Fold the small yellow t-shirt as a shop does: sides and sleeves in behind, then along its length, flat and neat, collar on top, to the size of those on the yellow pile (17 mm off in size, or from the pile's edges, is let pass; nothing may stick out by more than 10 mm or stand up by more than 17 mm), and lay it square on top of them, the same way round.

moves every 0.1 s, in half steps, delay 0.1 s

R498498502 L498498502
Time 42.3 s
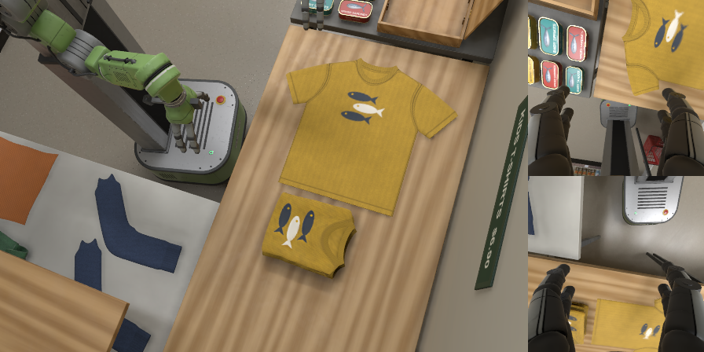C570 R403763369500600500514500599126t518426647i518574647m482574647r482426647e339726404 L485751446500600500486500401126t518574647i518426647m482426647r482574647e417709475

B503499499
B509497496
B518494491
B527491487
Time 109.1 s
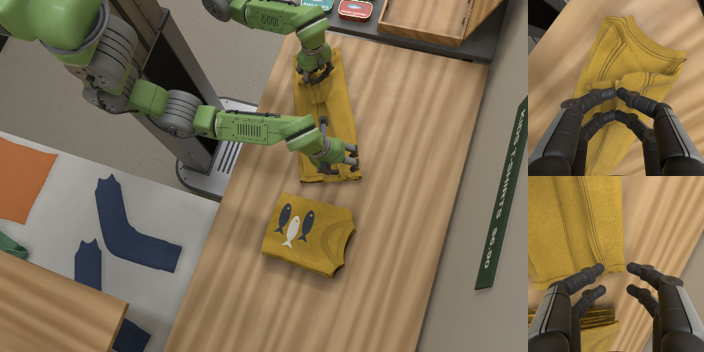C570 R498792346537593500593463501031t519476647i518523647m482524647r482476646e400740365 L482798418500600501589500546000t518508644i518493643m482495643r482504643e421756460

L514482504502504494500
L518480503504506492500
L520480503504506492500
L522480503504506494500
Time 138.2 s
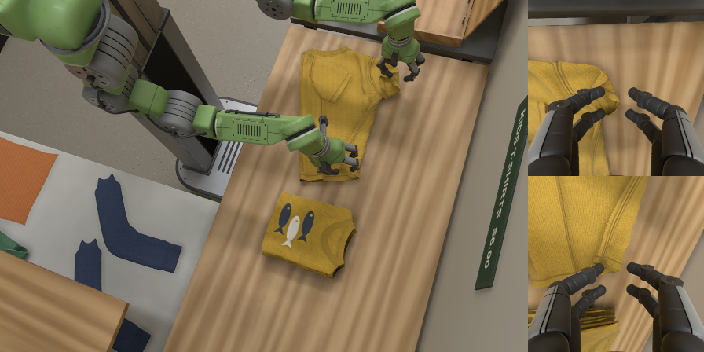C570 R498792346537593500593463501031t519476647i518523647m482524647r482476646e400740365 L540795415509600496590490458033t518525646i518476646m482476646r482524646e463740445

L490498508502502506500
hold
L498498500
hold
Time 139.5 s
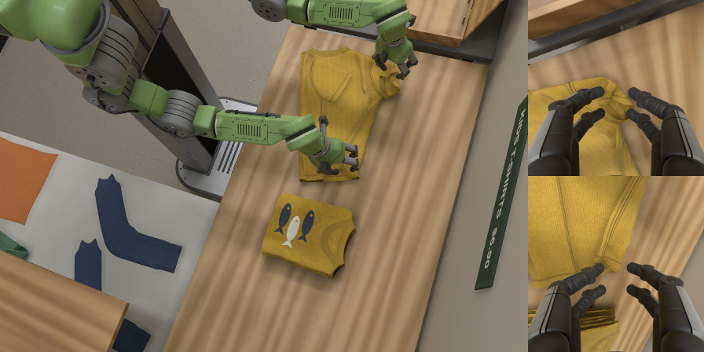C570 R498792346537593500593463501031t519476647i518523647m482524647r482476646e400740365 L538796419516599505571492431032t518524647i518476647m482476647r482524647e457743446

L492506504510526492500i500501500r500499500
L494504504510526492500t500499500i500501500m500501500r500498500
L494506506510524492500r500499500
L494506504510522494500t500499500i500502500m500501500r500498500
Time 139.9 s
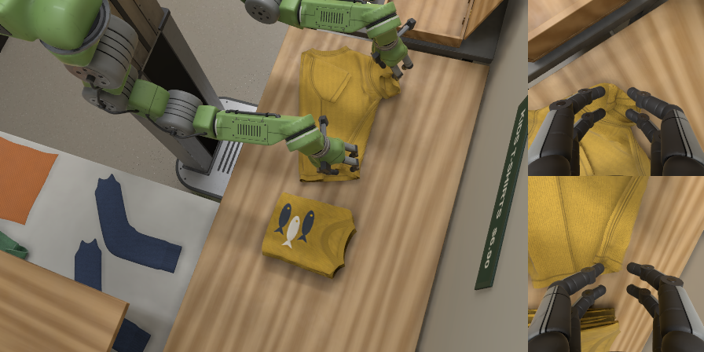C570 R498792346537593500593463501031t519476647i518523647m482524647r482476646e400740365 L537797420523597508556494418030t518523647i518477647m482477647r482522647e452745446

L494506502508520494500i500501500r500500499
L494506502508518494500i500501500m500501500
L496508502508516494500
L498510502508514494500t500499500m500501500r500500501
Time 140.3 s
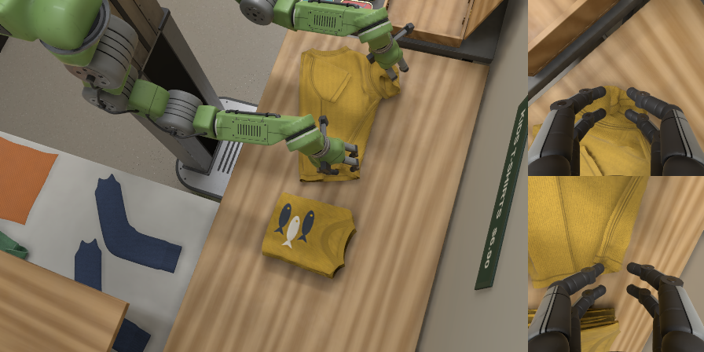C570 R498792346537593500593463501031t519476647i518523647m482524647r482476646e400740365 L536799420529595511544497410028t518522647i518478647m482478647r482522646e449747447

L496516500506512494500r500499501
L496520500506512494500
L498520500504510496500
L498520498504508496500
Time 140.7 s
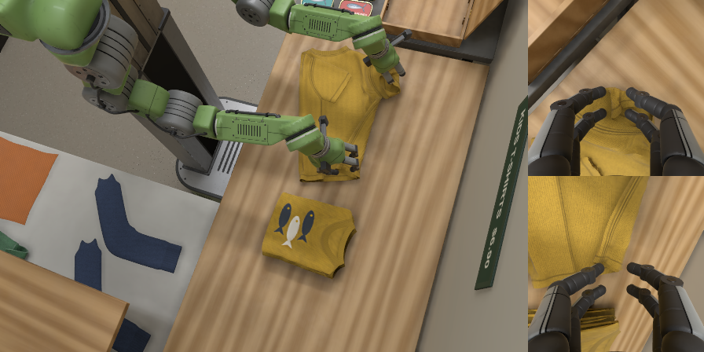C570 R498792346537593500593463501031t519476647i518523647m482524647r482476646e400740365 L536803420534593512535499406027t518521647i518478647m482478647r482521647e446749448

L498518498
L498514500502502498500
hold
hold
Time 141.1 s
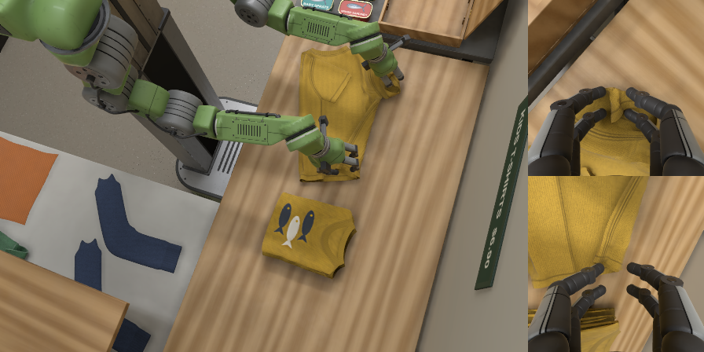C570 R498792346537593500593463501031t519476647i518523647m482524647r482476646e400740365 L536806420535593513534501406027t518521647i518478647m482478647r482521647e446749447

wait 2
Lt500498499i500503499m500502499r500497499
Lt500494498i500509497m500508497r500491497
Lt500496500i500504500m500504500r500496500
Lt500494498i500509497m500509497r500490496
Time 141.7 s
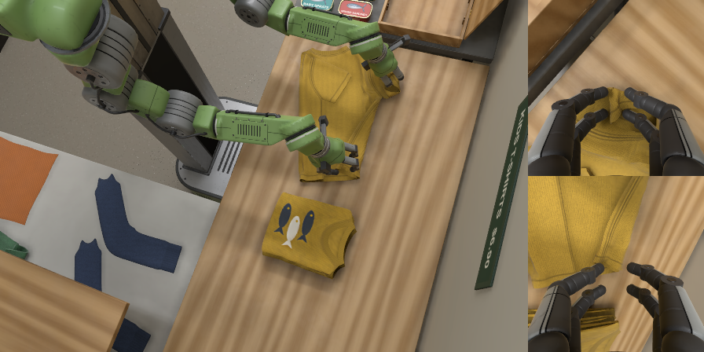C570 R498792346537593500593463501031t519476647i518523647m482524647r482476646e400740365 L536806420535593513534500406017t518517645i518484645m482483645r482516645e446749448

Lt500501501i500499501m500498501r500502501
Lt500498499i500504499m500503499r500496499
Lt500493498i500510497m500509497r500490497
Lt500501501i500498501m500498501r500502501
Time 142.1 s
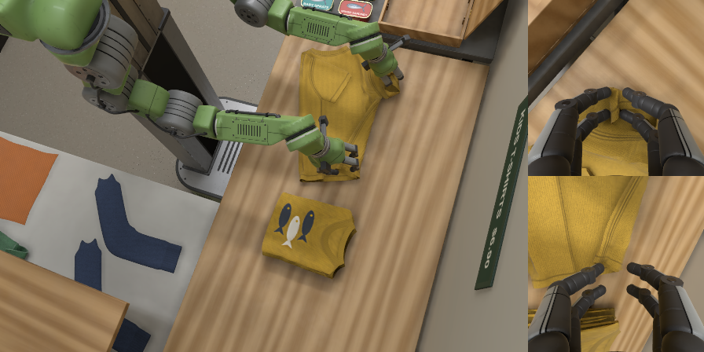C570 R498792346537593500593463501031t519476647i518523647m482524647r482476646e400740365 L536806420535593513534500406009t518513645i518488644m482487644r482511644e446749448

Lt500496499i500506498m500506499r500494498
Lt500503502i500494503m500495503r500507503
Lt500502501m500496502r500504502
Lt500498500i500502500m500502500r500498500
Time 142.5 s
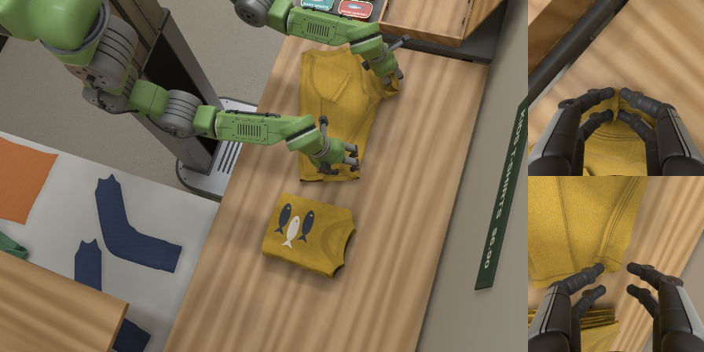C570 R498792346537593500593463501031t519476647i518523647m482524647r482476646e400740365 L536806420535593513534500406011t518514646i518487646m482487646r482512646e446749448

Lt500499501i500500501m500500501r500501501
Lt500497499i500505498m500505498r500495498
Lt500500501i500499501m500500501r500501501
Lt500497499i500504499m500505499r500496499
Lt500491496i500512495m500512495r500488495
Lt500499500i500501500m500501500r500499500
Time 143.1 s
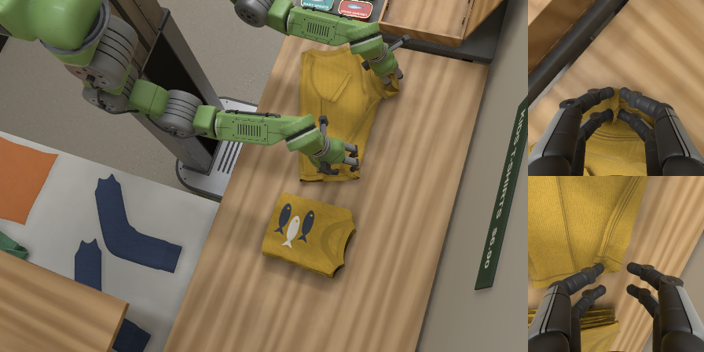C570 R498792346537593500593463501031t519476647i518523647m482524647r482476646e400740365 L536806420535593513534500406000t518508645i518493644m482492645r482508645e446749448

Lt500497499i500505498m500506498r500494498
Lt500503502i500496503m500496502r500504502
Lt500499500i500502500m500504499r500496499
Lt500492497i500512495m500514494r500487494
Lt501500500i500501500m500502500r500499500
Lt500495498i500507497m500509496r500491496
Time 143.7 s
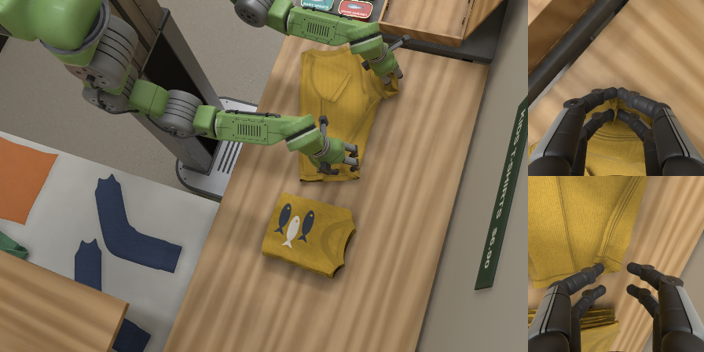C570 R498792346537593500593463501031t519476647i518523647m482524647r482476646e400740365 L536806420535593513534500406000t518507647i518494647m482490646r482510646e446749448

Lt500498501i500501502m500498501r500503501
hold
Lt500497501i500503501r500502501
Lt500495500i500506500
Lt500494499r500501500
Lt500493499
Lt500488494i500518491m500515494r500486494
Lt500477487i500533479m500529484r500470484
Lt500468478i500545464m500539472r500460473
Lt500469478i500545464m500540471r500460472
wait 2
L500496502
L500492502
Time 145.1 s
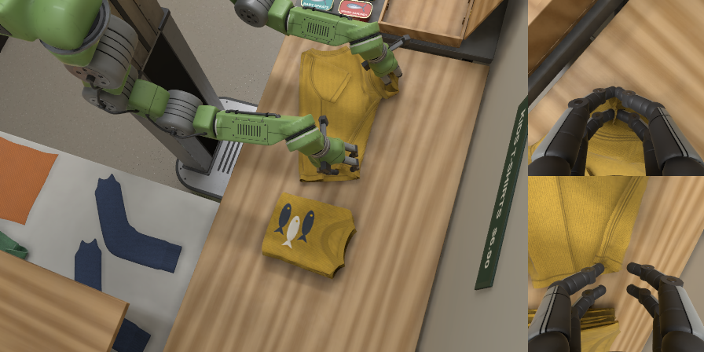C570 R498792346537593500593463501031t519476647i518523647m482524647r482476646e400740365 L536806420535593513534500406000t518503647i518495648m482492646r482508645e446749448

L502486502
L502482502
L504480504
L504480506
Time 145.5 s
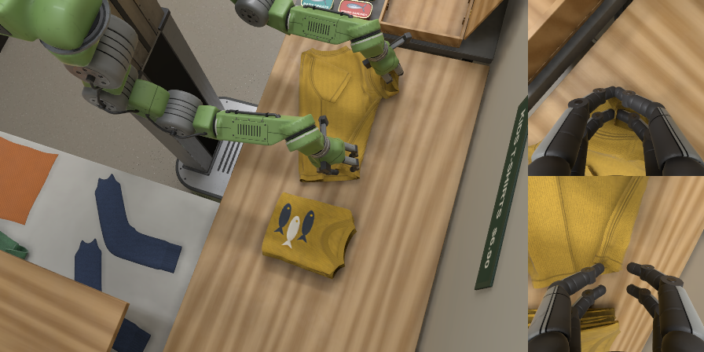C570 R498792346537593500593463501031t519476647i518523647m482524647r482476646e400740365 L537803420535593513534500406000t518503647i518495648m482492646r482508645e446749447

L506482504
L508482504
L512482506
L512484508500498502500
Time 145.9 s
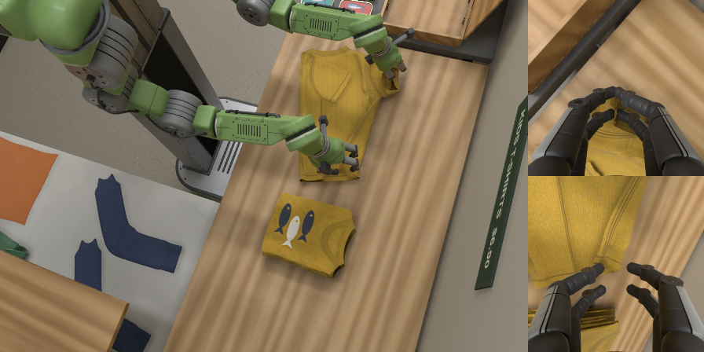C570 R498792346537593500593463501031t519476647i518523647m482524647r482476646e400740365 L539799421535593513534500406000t518503647i518495648m482492646r482508645e448747447

L514486508498496504500
L516486507498496506500
L518488509498496506500
L518490509498496506500
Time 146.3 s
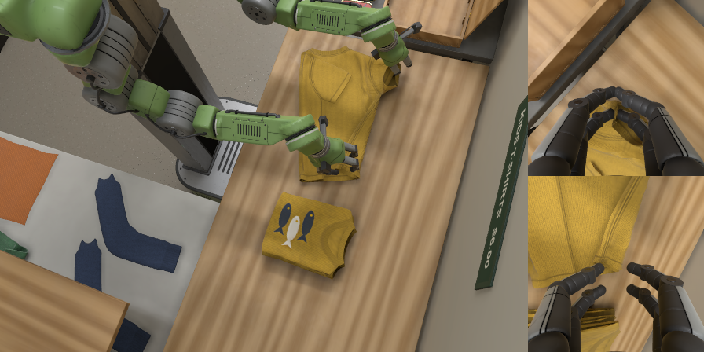C570 R498792346537593500593463501031t519476647i518523647m482524647r482476646e400740365 L543797423532594513536501407000t518503647i518495648m482492646r482508645e453745446

L518492507496494506500
L516496507496494506500
L516502507496494506500
L518502507496494508500
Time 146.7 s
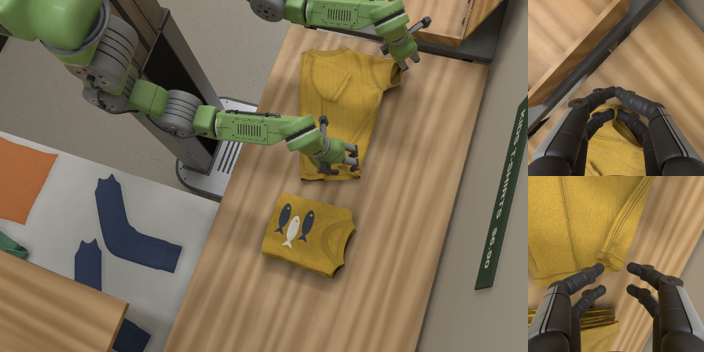C570 R498792346537593500593463501031t519476647i518523647m482524647r482476646e400740365 L547796424527596512540500408000t518503647i518495648m482492646r482508645e459742446

L518504507496494508500
L516504505496494508500
L510504504496496506500
L508500504
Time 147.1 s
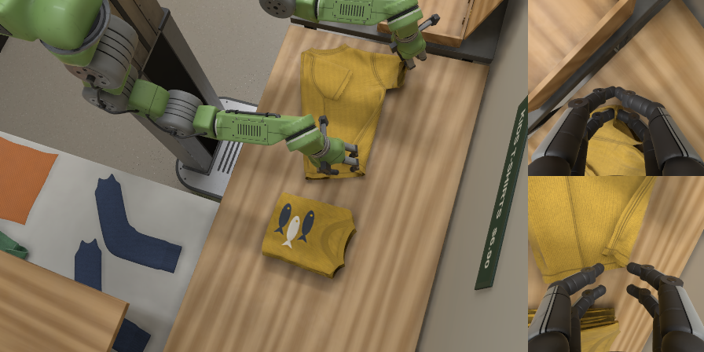C570 R498792346537593500593463501031t519476647i518523647m482524647r482476646e400740365 L551797425520598510544500410000t518503647i518495648m482492646r482508645e466738445

L502502504500498502500
hold
hold
hold
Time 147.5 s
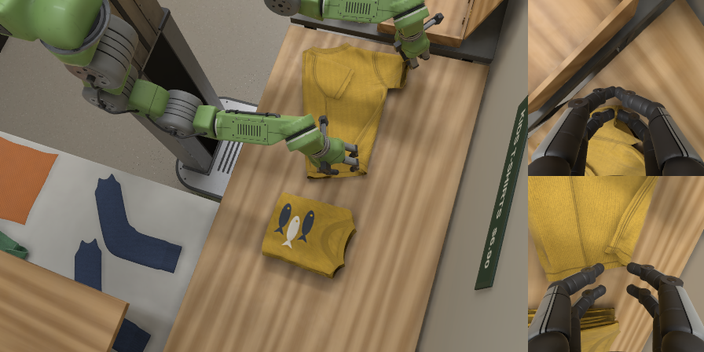C570 R498792346537593500593463501031t519476647i518523647m482524647r482476646e400740365 L551798426519598510545501411000t518503647i518495648m482492646r482508645e467737445

hold
L498498500
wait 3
L494494500
L490488500500500498500
L486482500
L484478501
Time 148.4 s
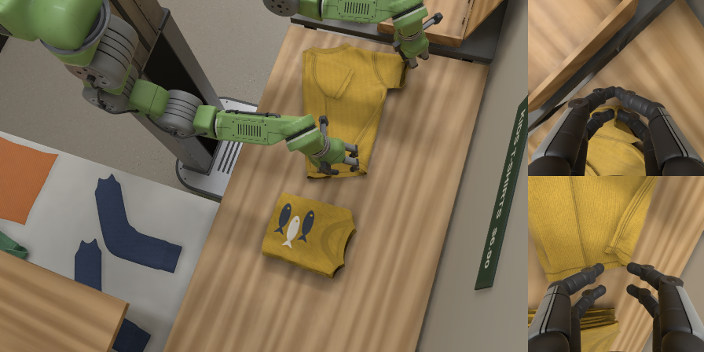C570 R498792346537593500593463501031t519476647i518523647m482524647r482476646e400740365 L550796426519598510545500411000t518503647i518495648m482492646r482508645e465738445

L482476503500498498500
L478476503502498498500
L476476501502498498500
L476478499502498498500
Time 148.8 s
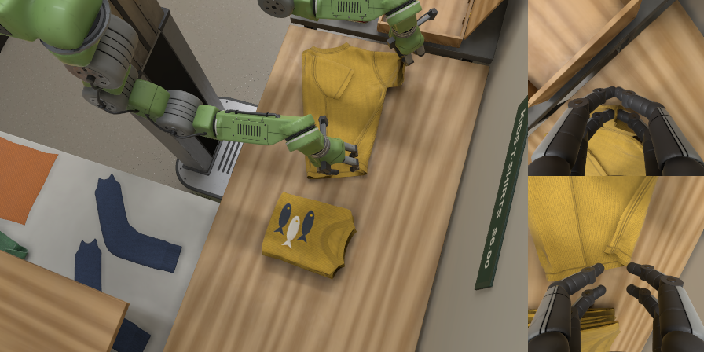C570 R498792346537593500593463501031t519476647i518523647m482524647r482476646e400740365 L546791426521597511546500411000t518503647i518495648m482492646r482508645e461740446

L474480501502498498500
L472480501502498496500
L472478501502496496500
L472480501504496496500
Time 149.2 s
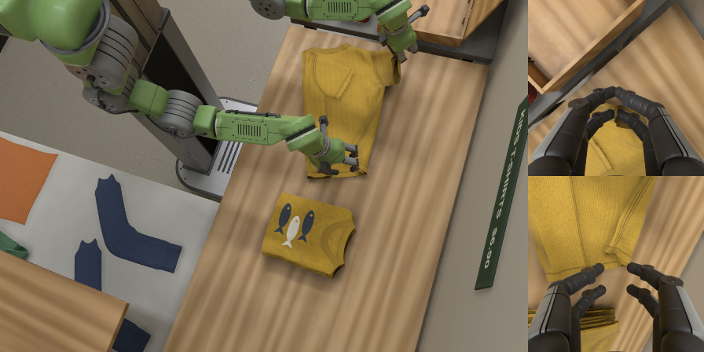C570 R498792346537593500593463501031t519476647i518523647m482524647r482476646e400740365 L541787426523596512547500412000t518503647i518495648m482492646r482508645e456742447

L472480501504496496500
L470482501502496496500
L468484501502496496500
L468488501
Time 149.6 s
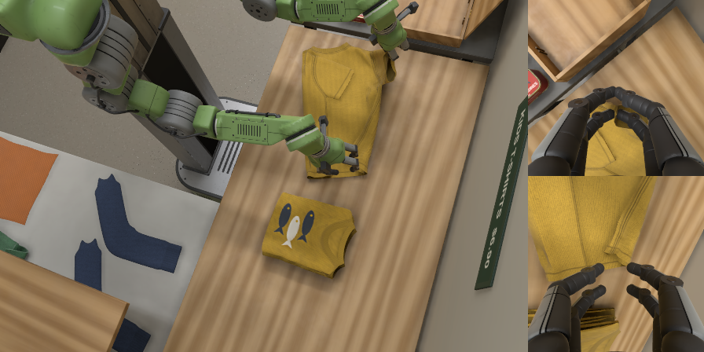C570 R498792346537593500593463501031t519476647i518523647m482524647r482476646e400740365 L535783426526595515550500413000t518503647i518495648m482492646r482508645e450744447

L468494501502498500500
L470496501
L468498501
L466498499500500500500
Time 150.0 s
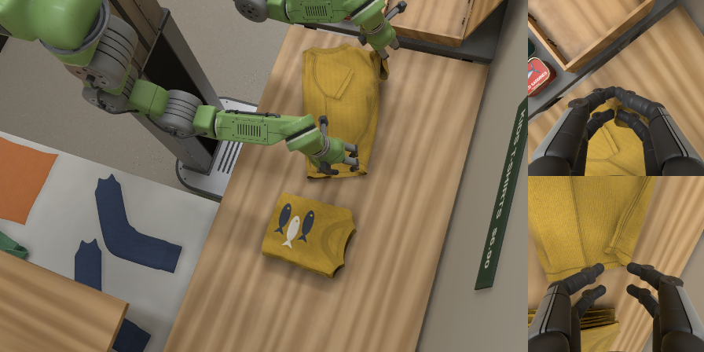C570 R498792346537593500593463501031t519476647i518523647m482524647r482476646e400740365 L529782426527595516551500414000t518503647i518495648m482492646r482508645e445745449

L466500499
L466500501
L466498501
L466498501
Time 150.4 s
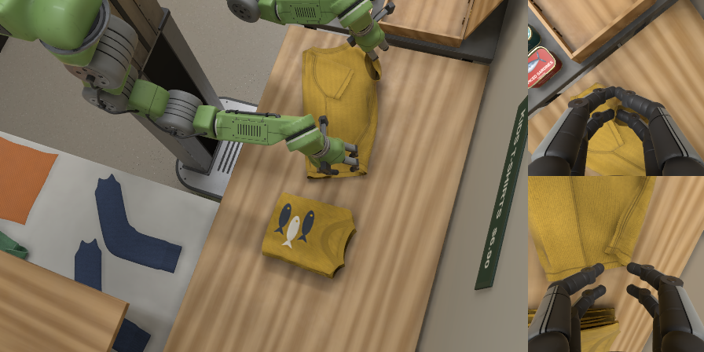C570 R498792346537593500593463501031t519476647i518523647m482524647r482476646e400740365 L521782426527595516551500414000t518503647i518495648m482492646r482508645e439747450

L468500501
L468500501
L468500499
L468502501
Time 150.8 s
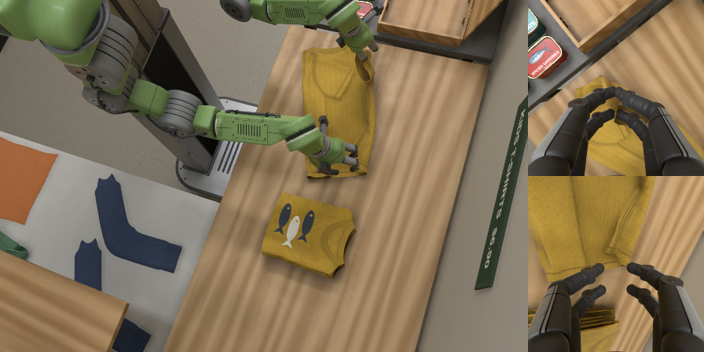C570 R498792346537593500593463501031t519476647i518523647m482524647r482476646e400740365 L515782426527595516551500414000t518503647i518495648m482492646r482508645e434748452

L470506501
L470510501
L470514501
L470516501
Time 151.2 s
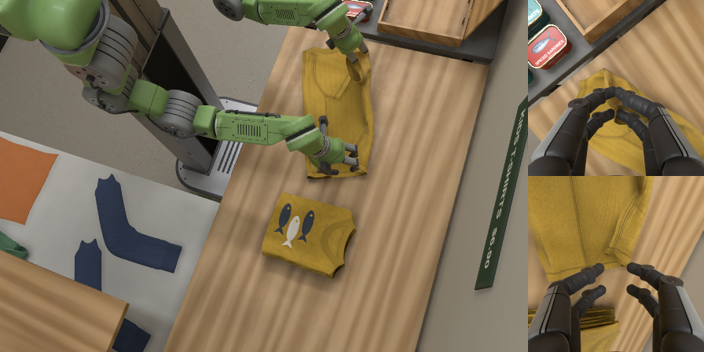C570 R498792346537593500593463501031t519476647i518523647m482524647r482476646e400740365 L508784426527595516551500414000t518503647i518495648m482492646r482508645e429749455

L470518501
L470520501
L472520501
L474518501
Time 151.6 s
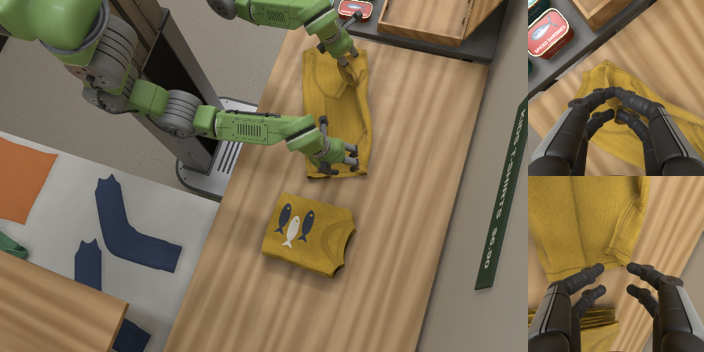C570 R498792346537593500593463501031t519476647i518523647m482524647r482476646e400740365 L502788426527595516551500414000t518503647i518495648m482492646r482508645e424751458

L472518501
L472518499
L474520501
L474520501
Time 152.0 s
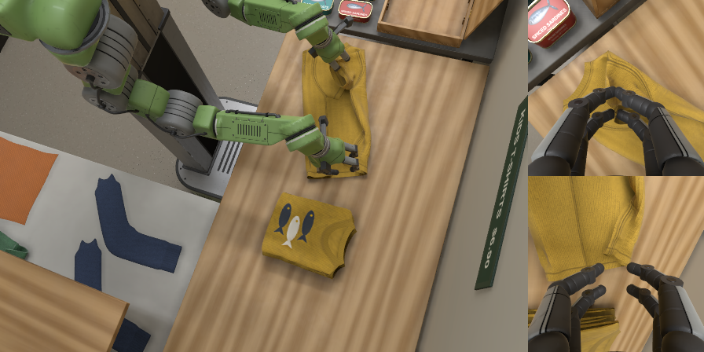C570 R498792346537593500593463501031t519476647i518523647m482524647r482476646e400740365 L496793426527595516551500414000t518503647i518495648m482492646r482508645e420752461

L476520501
L476522501
L478524501
L480524501
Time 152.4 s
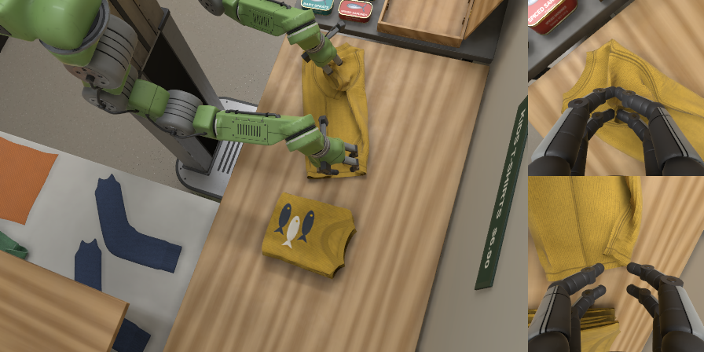C570 R498792346537593500593463501031t519476647i518523647m482524647r482476646e400740365 L491797426527595516551500414000t518503647i518495648m482492646r482508645e416753463

L482522501
L484520501
L488516500
L492512500
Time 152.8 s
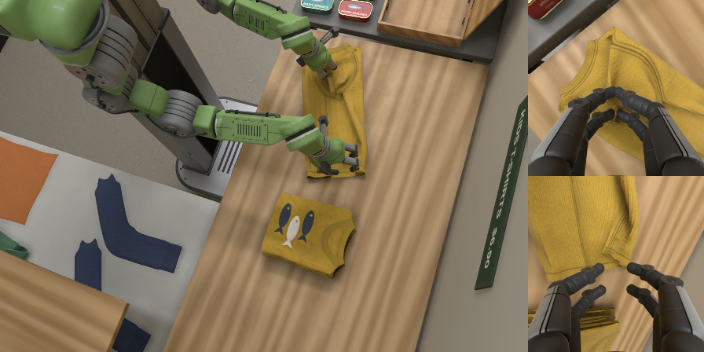C570 R498792346537593500593463501031t519476647i518523647m482524647r482476646e400740365 L488802426527595516551500414000t518503647i518495648m482492646r482508645e414753465

hold
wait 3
L498500502
hold
hold
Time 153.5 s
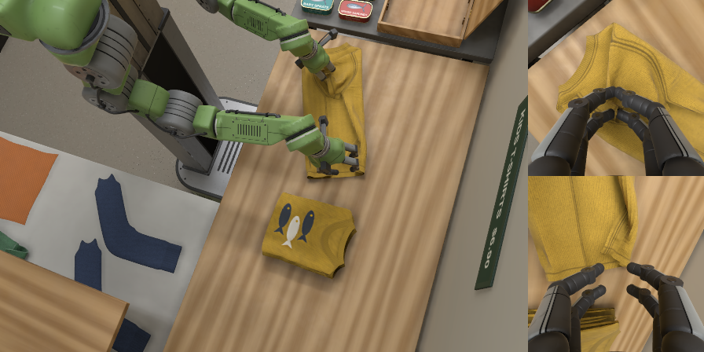C570 R498792346537593500593463501031t519476647i518523647m482524647r482476646e400740365 L488803426527595516551500414000t518503647i518495648m482492646r482508645e414753466

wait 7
R500500502498504502500
R500502504498508506500
R502502506496514510500
R504504506494518512500t500501500m500499500r500501500
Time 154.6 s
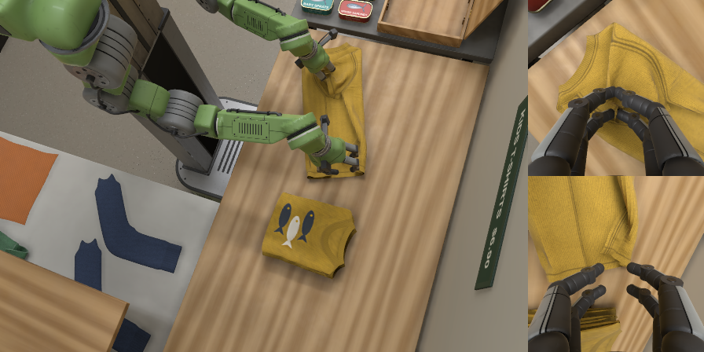C570 R498792346534594498594466498031t519476647i518523647m482524647r482476646e403739365 L488803426527595516551500414000t518503647i518495648m482492646r482508645e414753466

R504506508494520514500
R504506508493522516500i500499500
R504506508493524516500
R506508508493524516500t500501500m500499500r500501500
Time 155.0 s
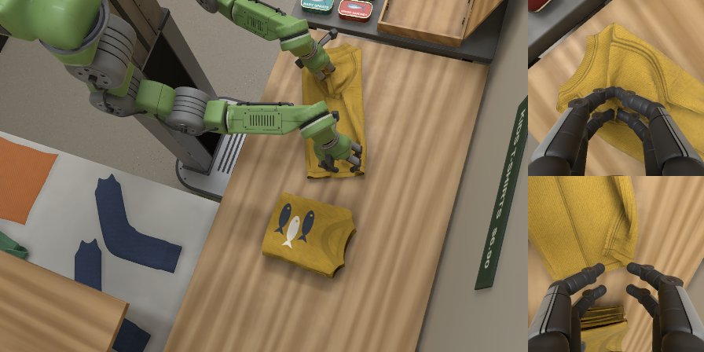C570 R499794347523597489596476484030t519477647i518523647m482523646r482477646e410737366 L488803426527595516551500414000t518503647i518495648m482492646r482508645e414753466

R506508508495524516500
R506508508495524516500i500499500
R504508508493524516500
R504506510493522516500t500501500
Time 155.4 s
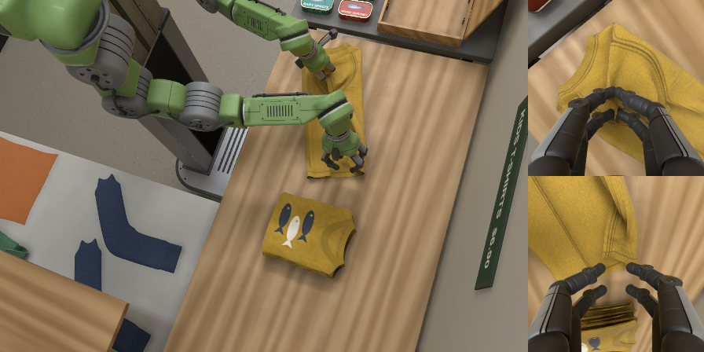C570 R501796349508598481594486468028t519478647i518522646m482522646r482478646e420733367 L488803426527595516551500414000t518503647i518495648m482492646r482508645e414753466

R504506508495522516500
R506506508495524516500 L498498500
R504506506492522514500
R504506506494518512500m500499500r500501500
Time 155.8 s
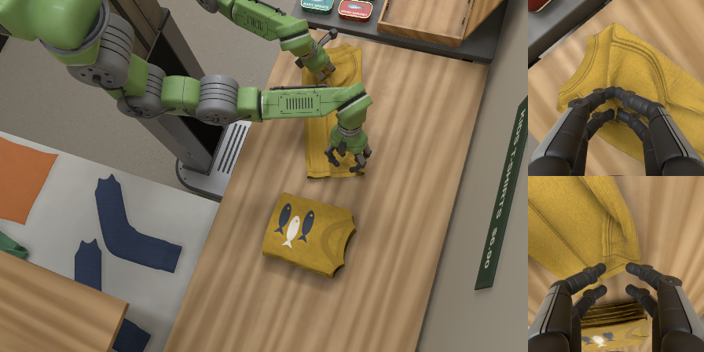C570 R501798350492597476588496452027t519479647i518522646m482522646r482478646e431728368 L488803426527595516551500414000t518503647i518495648m482492646r482508645e414753466

R502504504496514510500
R502502504496512508500
hold
hold
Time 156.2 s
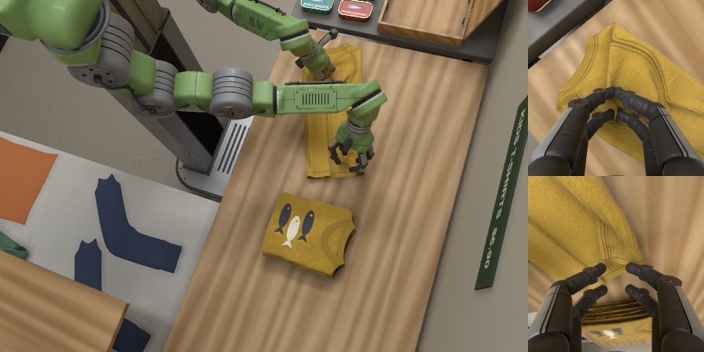C570 R502799351482595474582500443027t519479647i518522646m482521646r482479646e438724368 L488803426527595516551500414000t518503647i518495648m482492646r482508645e413753466

hold
R498502498
R498506498
R498510500
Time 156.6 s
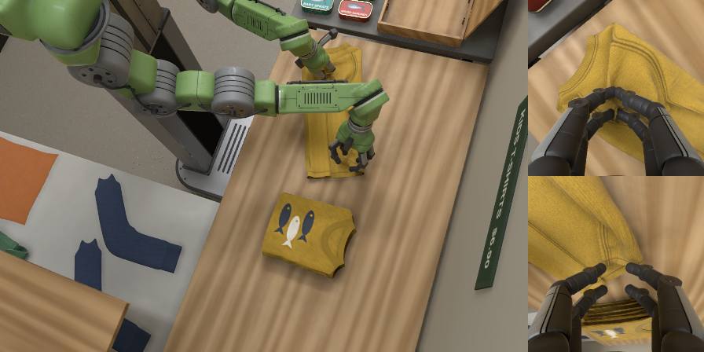C570 R502800351482595474582500443027t519479647i518522646m482521646r482479646e438725368 L488803426527595516551500414000t518503647i518495648m482492646r482508645e413753466

R498512500
R496516500
R496518498
R498516498
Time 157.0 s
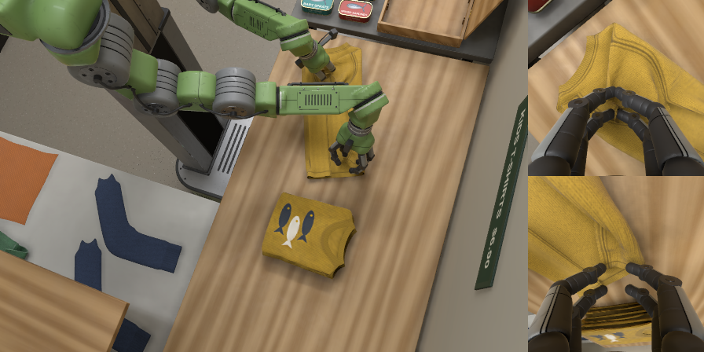C570 R502803351482595474583500444027t519479647i518522646m482521646r482479646e438726368 L488803426527595516551500414000t518503647i518495648m482492646r482508645e413753466

R498514498
R498510500
R498508500
hold
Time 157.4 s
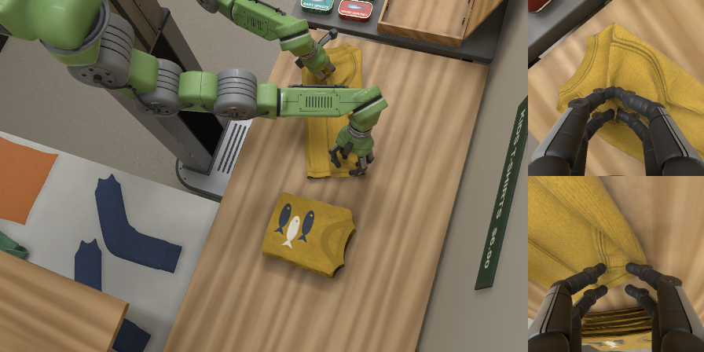C570 R502806350482595474582500443027t519479647i518522646m482521646r482479646e439726368 L488803426527595516551500414000t518503647i518495648m482492646r482508645e413753466

hold
Ri500499500
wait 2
Rt500502500i500498500m500498500r500502500
Rt500505498i500494498m500494498r500506498
Rt500510496i500486495m500486495r500514495
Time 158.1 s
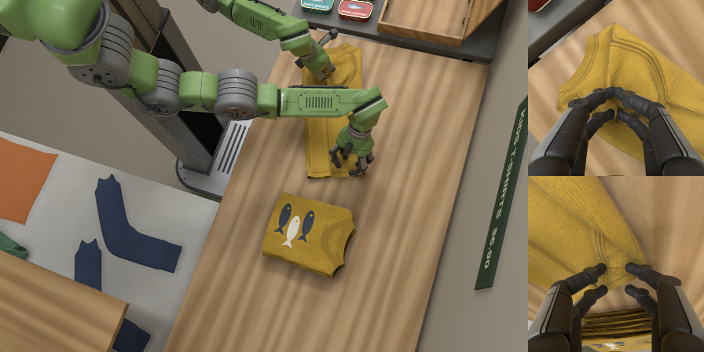C570 R502806350483595474583500444019t519482646i518518645m482518645r482482645e438726368 L488803426527595516551500414000t518503647i518495648m482492646r482508645e413753466

Rt500512496i500483494m500483494r500517494
Rt500510497i500485495m500486495r500514495
R500498500t500509497i500488496m500489496r500511496
R502498498t500506498i500492497m500493498r500507498
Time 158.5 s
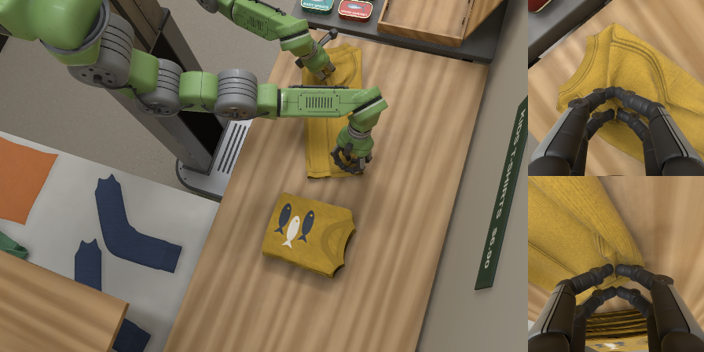C570 R502806350482595474583500444001t518490643i518507642m482506642r482494642e439726368 L488803426527595516551500414000t518503647i518495648m482492646r482508645e413753466

Rt500505499i500494498m500495499r500505499
R500498498t500507498i500492497m500493498r500507498
R500500498t500510496i500488495m500489495r500511495
R500500498t500512495i500484493m500486493r500514493
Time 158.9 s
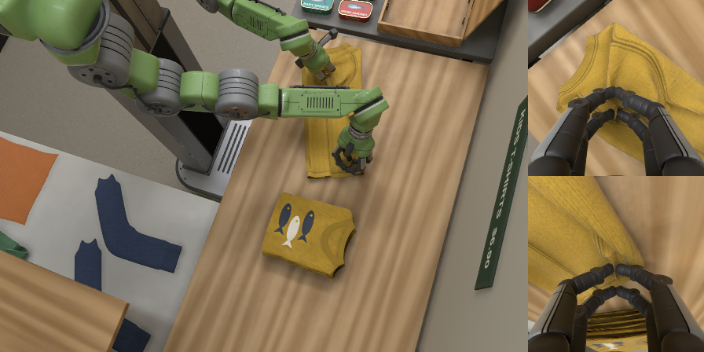C570 R503807350482595474583500444000t518491644i518507643m482506643r482494643e439726368 L488803426527595516551500414000t518503647i518495648m482492646r482508645e413753466

R500498498t500515493i500481490m500482491r500518491
R500498498m500483491r500517491
Rt500514494i500481491m500484492r500516492
Rt500513494i500482492m500485493r500515493
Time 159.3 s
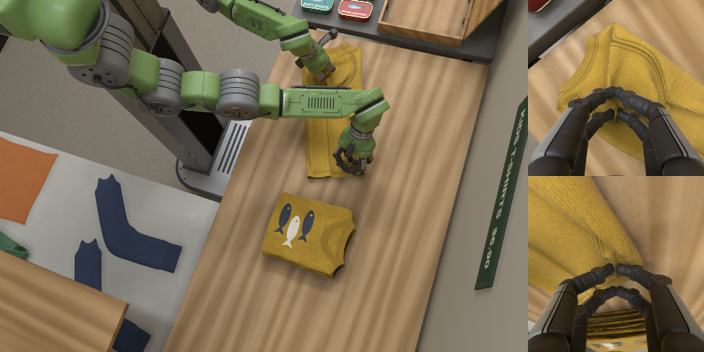C570 R503807350482595474583500444000t518491645i518507644m482505643r482495643e440726368 L488803426527595516551500414000t518503647i518495648m482492646r482508645e413753466

R500498500t500516492i500479489m500481490r500519490
Rt500519489i500474485m500477486r500523486
Rt500519490i500475486m500477487r500523487
Rt500522487i500471482m500473483r500527483
Rt500526484i500466477m500469478r500531478
Ri500465476m500468478r500532478
Rt500526484
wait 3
R498496500
R498494498
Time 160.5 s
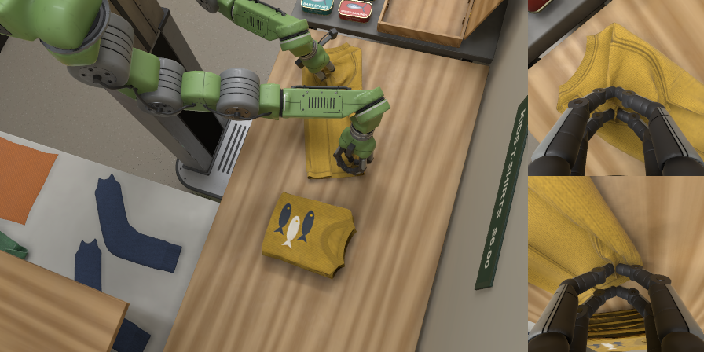C570 R503806350482595474583500444000t518492645i518507644m482505643r482495643e440726368 L488803426527595516551500414000t518503647i518495648m482492646r482508645e413753466

R498490498
R498490498
R496490496
R496492494500498500500
